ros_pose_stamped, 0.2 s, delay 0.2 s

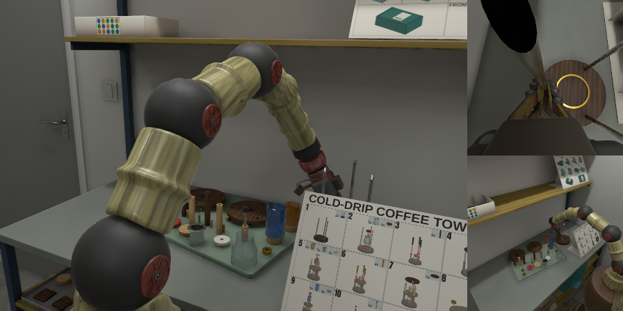R 676 -385 884, -7 -51 -86, -98 17 -2, 8. Base. Camera -361 -225 1397, 94 17 -28, 19 -98 2
pose: {position: {x: 0.6757, y: -0.3853, z: 0.8840}, orientation: {x: 0.618, y: -0.739, z: 0.180, w: 0.199}}
gripper: {position: 0.0078}
base: {forward: 0.0000, left: 0.0000, turn_left: 0.000}

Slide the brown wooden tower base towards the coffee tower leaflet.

pose: {position: {x: 0.6604, y: -0.3811, z: 0.8830}, orientation: {x: 0.616, y: -0.741, z: 0.172, w: 0.204}}
gripper: {position: 0.0004}
base: {forward: 0.0000, left: -0.0002, turn_left: 0.000}
